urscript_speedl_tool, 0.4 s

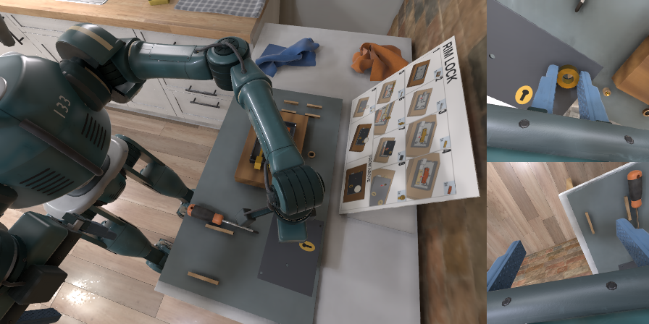R -267 360 18, 1 100 1, 44 -1 90, 110. L 54 530 125, 0 100 1, -2 -1 100, 25. Base. Camera 656, -7 88 47, 100 7 0

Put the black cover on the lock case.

speedl(in_tool([0.000, 0.000, 0.000, 0.00, 0.00, 0.00]), a=5) # right
rq_move(0) # right
speedl(in_tool([0.010, 0.234, 0.000, -0.01, -0.01, -0.02]), a=5) # left
rq_move(255) # left
set_base([0.000, 0.000, 0.000])
